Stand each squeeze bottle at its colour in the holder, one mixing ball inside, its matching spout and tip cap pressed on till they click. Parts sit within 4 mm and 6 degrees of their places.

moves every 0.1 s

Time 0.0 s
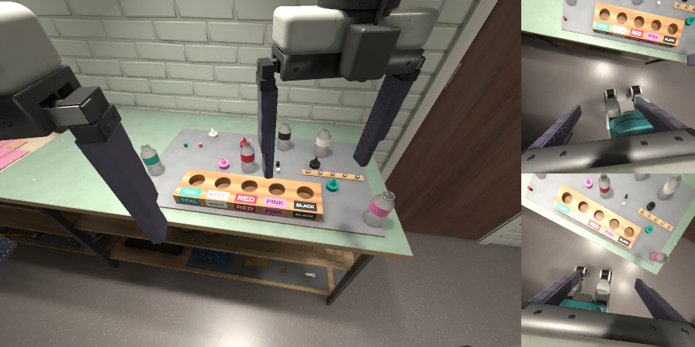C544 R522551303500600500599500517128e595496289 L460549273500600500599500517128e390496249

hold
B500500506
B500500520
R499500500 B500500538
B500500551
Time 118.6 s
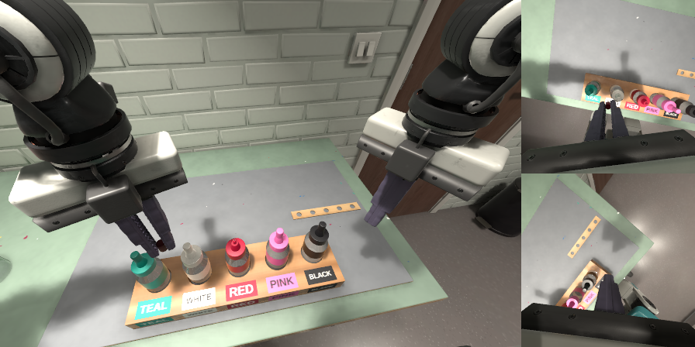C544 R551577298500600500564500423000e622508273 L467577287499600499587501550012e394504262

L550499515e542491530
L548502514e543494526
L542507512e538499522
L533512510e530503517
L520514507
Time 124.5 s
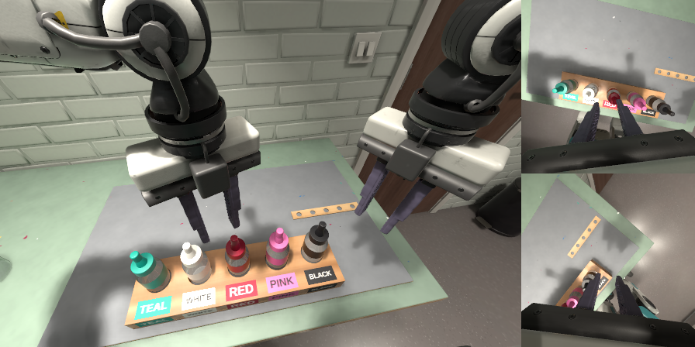C544 R551577298500600500564500423046e622508273 L485575293500600501587499550050e413501274

R500501500500500500540 L481486496499500500540
R500501500500500500540 L479488497499500500540
R500500500500500500540 L477488496500500500540e482496485
R500500500500500500534 L482491496500500501528
L488494498
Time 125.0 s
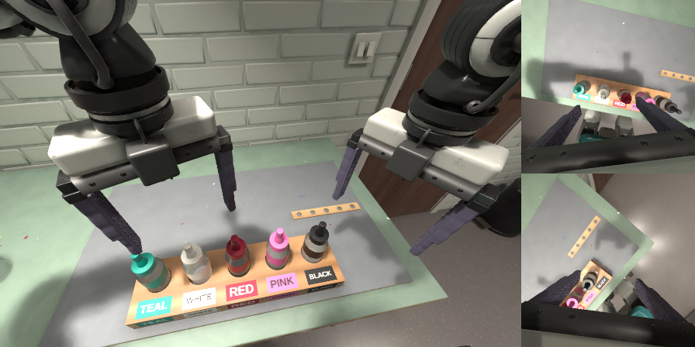C544 R551577298500600500564500423128e622509273 L474569291500600500587500550128e404500267

hold
R500500500 L499500500500500500500
hold
hold
L500500500
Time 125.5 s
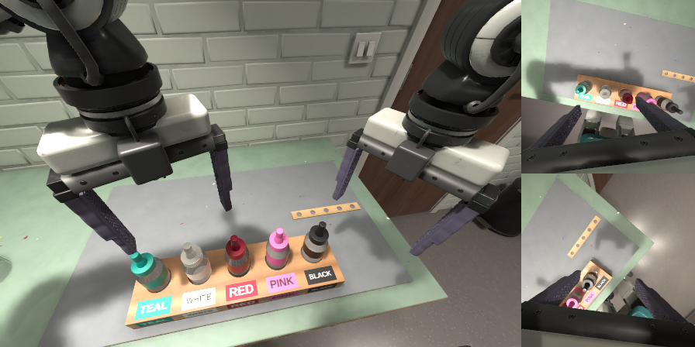C544 R551577298500600500564500423128e622509273 L473569291500600500587500550128e403500266

hold
hold
hold
hold
hold
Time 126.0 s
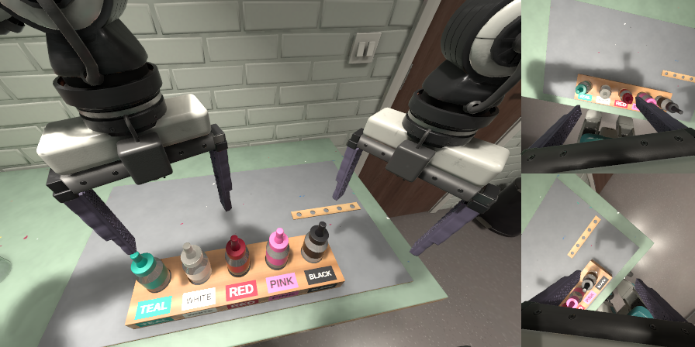C544 R551577298500600500564500423128e622509273 L473569291500600500587500550128e403500266

done
